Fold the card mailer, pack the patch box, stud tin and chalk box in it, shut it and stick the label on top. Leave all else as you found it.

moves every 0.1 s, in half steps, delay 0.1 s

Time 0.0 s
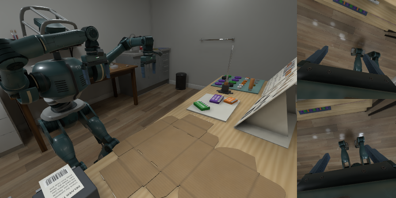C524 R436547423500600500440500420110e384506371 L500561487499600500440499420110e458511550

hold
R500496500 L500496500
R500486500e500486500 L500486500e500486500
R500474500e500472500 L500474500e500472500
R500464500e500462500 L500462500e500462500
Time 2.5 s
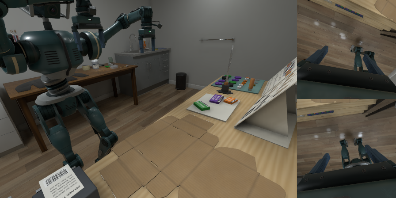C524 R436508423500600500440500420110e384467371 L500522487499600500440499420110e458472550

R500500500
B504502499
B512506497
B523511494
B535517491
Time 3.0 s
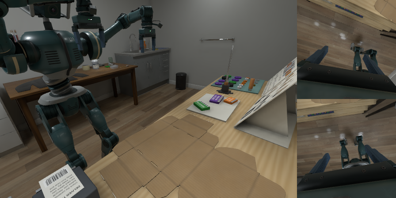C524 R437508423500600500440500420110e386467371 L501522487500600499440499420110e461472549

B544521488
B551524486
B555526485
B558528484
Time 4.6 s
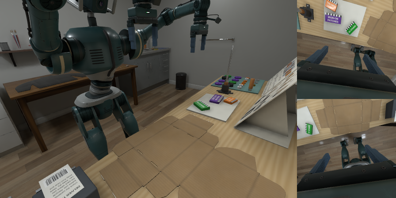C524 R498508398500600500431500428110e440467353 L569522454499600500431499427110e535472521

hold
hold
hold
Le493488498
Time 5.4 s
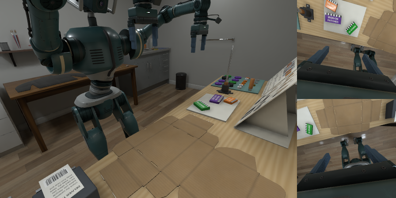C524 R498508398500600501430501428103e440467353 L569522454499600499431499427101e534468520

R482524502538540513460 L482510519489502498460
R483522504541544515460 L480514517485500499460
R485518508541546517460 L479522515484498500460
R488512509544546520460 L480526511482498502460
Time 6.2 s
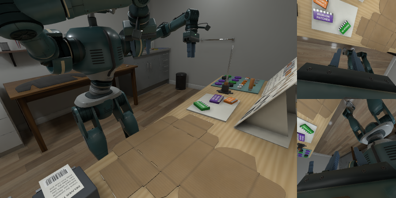C524 R493514400497579561400503491042e430483337 L561531458497597475433480429029e532491538

R512488497547554532462 L486536475481500513500
R517484494547554534500 L486534468482500513500
R519482487548552536500 L488530466484500512500
R524480482550552537500 L489528464484500512500e504534493
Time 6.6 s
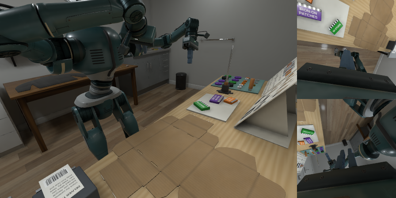C524 R496511400510554583407475527006e422492331 L558538452489591461436463433000e534511539

R530480472551554539500 L491526461486500512500e508532490
R534480463551554541500e458524488 L490526459486502512500e510536483
R536482454553550541500e458520490 L490524459488502511500e513542476
R539486447556550542500 L490524457490502511500
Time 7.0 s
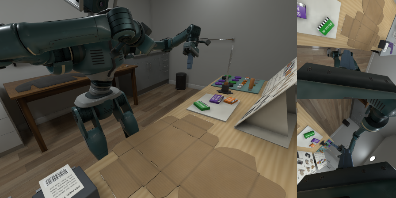C524 R502507393533527590435437543000e413499327 L555544444480586452439451438000e536517536

R539492439557550546500 L490524457492504510500
R537498431557548546500 L490522457492504510500
R535504425558546545500 L487522456494504510500
R534510420560546545500 L485522456496504509500
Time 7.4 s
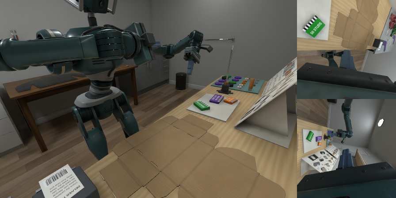C524 R510506379560505580475406525000e405503326 L553549435472581448442443442000e539528529

R532520414562546544500 L485522456496504509500
R528528411562544544500 L486522458498504507500
R521538410562542544500 L488520458498504507500
R516550407562544544500 L488520458499504506500
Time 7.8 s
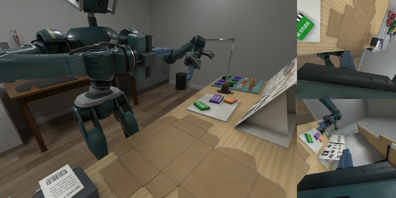C524 R517510361583498556510402481000e398507325 L550553425466578447444438445000e541537520

R507570402558548545500 L486522458501504506500
R497592396550550545500 L486522458501504504500
R486610394532550546500 L486524460501506504500
R476622395513550546500 L486524460503506503500
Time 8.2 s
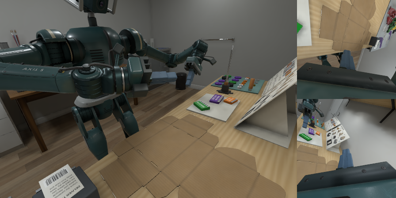C524 R517527339596511524524426438000e392508326 L547558416461576449444436447000e543542511

R464624402501546547500 L487524462505504503500
R452624405495544548500 L487524464504504501500
R446614414506548548500e519452503 L487524464506504501500
R444602431525554545500e532454505 L489526464506504499500
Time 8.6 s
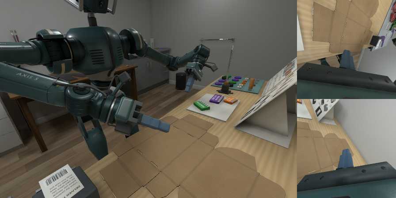C524 R509554318589544492525436427000e391500326 L544563408457577453443437447000e543546502

R448586457542554537500e530470503 L491528465508504498500
R456568480550554529500e516494500 L492528469508506498500
R461560501554552526500e505518497 L492528469509504496500
R465550517555550524500e497538495 L495528470511504493500
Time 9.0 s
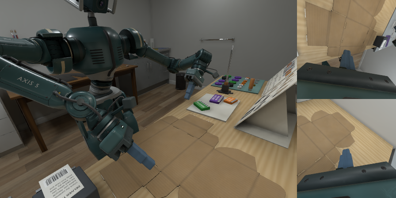C524 R498571310568570479503468405000e396495326 L542569401457580459441440446000e544548492

R467544525555548522500e495542495 L502530473510504491500
R469538532553548522500e503526497 L504530474512504491500
R473530540549546523500 L509528477512502489500
R474526545547544524500 L514528480511502487500
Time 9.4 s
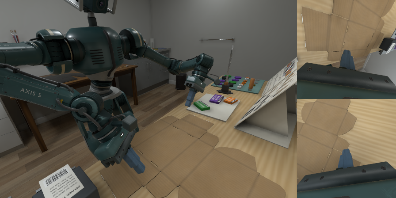C524 R491580316549586489470505405000e396502326 L542576395461586468436449443000e544548483

R477518551545542524500 L519528483513502485500
R481512556545538526500 L523524484512502483500
R484504560544536526500 L527520485510500483500
R488498561539532525500e527496502 L528516489511500485500
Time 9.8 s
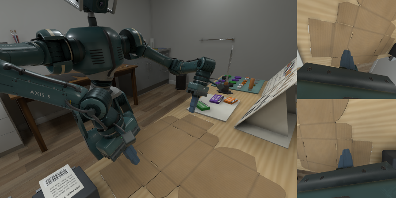C524 R486584327531595508440526425000e400503325 L546582391471593476430462440000e544547476

R492494545527522518500 L521510493507500488500
R498496517512508507500
hold
hold
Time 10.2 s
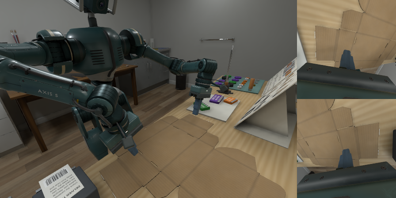C524 R485583334523595520428531438000e403502326 L550583390477595480428469438000e544545472

R500500500500500500500
Le507484504
Le519464510
Le523454511
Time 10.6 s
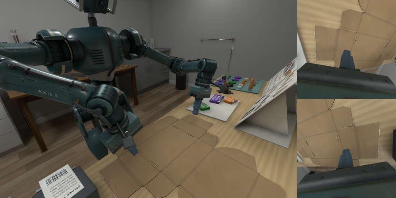C524 R485583334523595520428531438000e403502326 L550583389477595480427469438000e545544473

Le521454511
Le520452507
L502498500e517452504
Le515452503
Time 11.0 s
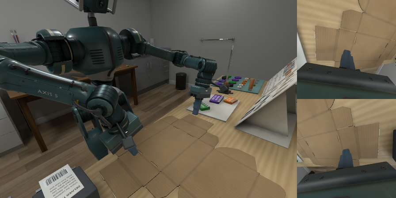C524 R485583334523595520428531438000e403502326 L549584390477595480427469438000e550534475

Le513452501
Le511452502
Le509452496
Le507454494
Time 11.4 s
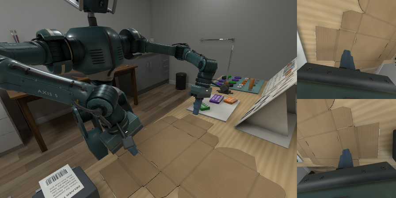C524 R485583334523595520428531438000e403502326 L550583390477595480428469438000e552524475

Le505452495
hold
hold
L500500500
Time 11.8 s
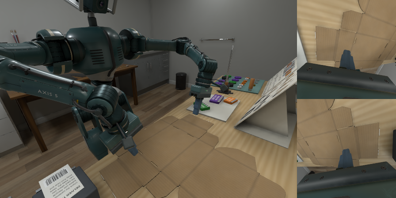C524 R485583334523595520428531438000e403502326 L550583390477595480428469438000e554515474

hold
hold
R504528501 L495526497e498506492
R509554502 L491554496e496518491
R511566502 L488566495e494528485
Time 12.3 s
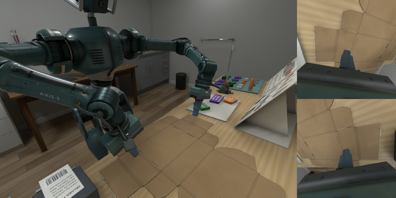C524 R486587334523595520428531438000e404503326 L549587389476595480428469438000e553515473

R511562502 L490562494e493526489
R506550501 L493548498
R502536501 L498536500
R500528502 L500528500
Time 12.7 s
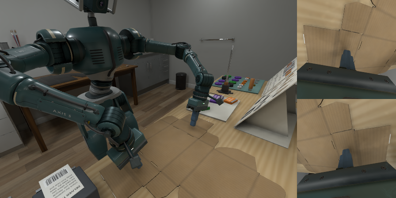C524 R487598335523595520428531438000e409510326 L547598389476595480428469438000e552521470

R500526500 L500526500
R500516500 L502516500
hold
hold
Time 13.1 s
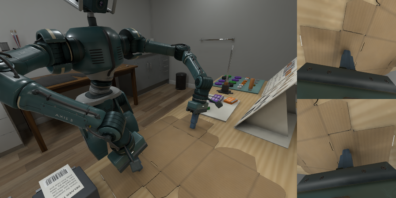C524 R487602335524595520428531438000e410512326 L547602389477595480428469438000e551523469

R502512510500496500500 L495510520500496500500
R505510521500490500500 L486508543500490500500
R508510533500486502500 L479510565502486500500
R510510541502484501500 L475512574502484501500
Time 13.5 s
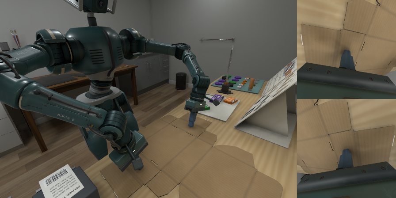C524 R488602337523595520431531435000e411512326 L545601393478595478430469435000e553523474

R508512541502484501500 L476512570502484501500
R505508536502486501500 L477508559502488501500e503488553
R503490528502492500500 L484488535503494503500
R499470523 L485468506
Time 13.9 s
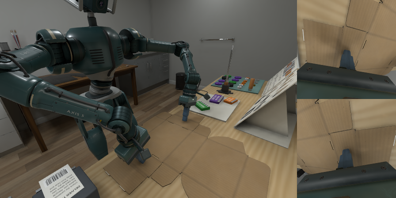C524 R490601343520595523438530428000e414512327 L541601406480595476437469429000e554520488

R494464534497502495500e485468496 L475466467500502508500
R485476555491506490500e489464498 L457482441499506513500
R479494575489508488500e494474499 L449496428497506515500
R478500586490508486500e489504498 L448498424496506517500
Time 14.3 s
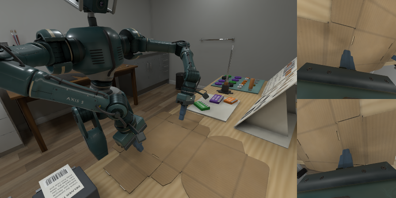C524 R488596353526595518437531428000e412507326 L534596398473593476438464430000e554519484

R479500592490508484500e493522498 L448496424496508517500
R477502592488510484500 L447498425496508515500
R479502592487510482500 L448498424494506516500
R479502592489508482500 L452498429496506515500e476520436
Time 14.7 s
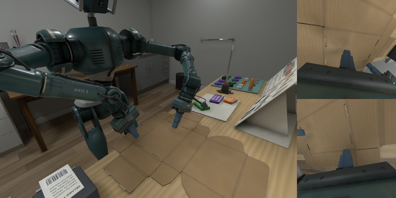C524 R483596373537593508436531429000e411510326 L523596381460588475439455435000e551524469

R479502592489508482500 L468498454
R481500591487510482500 L490500486499502502500
R482500593487510482500 L500500502498500500500
R482498587490508484500e569574545
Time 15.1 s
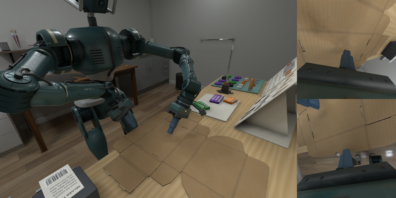C524 R478597393548588497436533431000e418524329 L518595374455586475441450437000e548527459

R488498552493506489500 L500500500
R496500517
R498502500500500500500
hold
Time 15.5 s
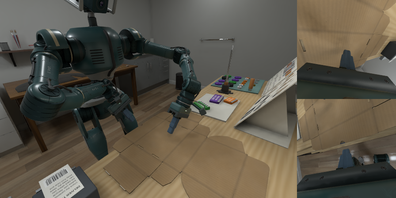C524 R476596402553584492436534431000e428534336 L518595374455586475441450437000e548527460

R501504498500500500500 L500504500
R505528497494502493500 L502516500
R508552492488506486500 L501530498
R510562489486508485500e502550524 L501536498500498500500
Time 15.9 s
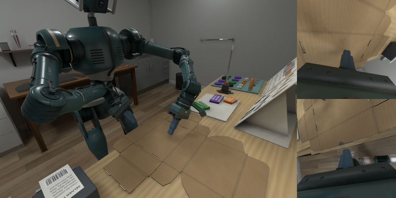C524 R477600402556582489436534431000e428536336 L518598374455586475441450437000e548528460

R513556486486506485500e506538523 L501534498
R524532480489504488500e503518512 L502520500
R532508470492504492500e501498498 L502516500
R526482473e502482489
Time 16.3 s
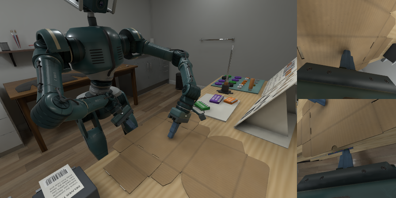C524 R481610398563575479437534431000e428544341 L518601373455585474441449437000e546530459

R517462484500500500500e503470485
R515450486503498503500e501458479
R519448483506496507500e498450476
R522448482511496510500e493440471
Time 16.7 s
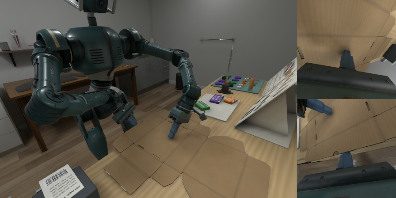C524 R484603395563575479436534431000e428539338 L518601373455585473441449437000e546530459

R525450477512494514500
R530462472515492519500
R533474467518490522500
R536484462520490522500
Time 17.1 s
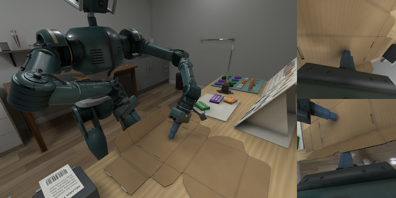C524 R489593390553584491436533431000e426526333 L518601373455585473441449437000e546530459

R538492462520490522500e493438487
R543502459519490520500
R544510460519490518500
R539520466516492515500
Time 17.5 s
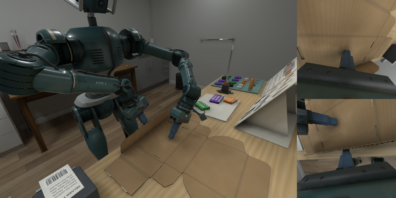C524 R496592383540591508437534430000e425514330 L519601373455585473441449437000e546531459

R530528472511496512500
R520536481506498507500
R513536486503498503500
R506516492
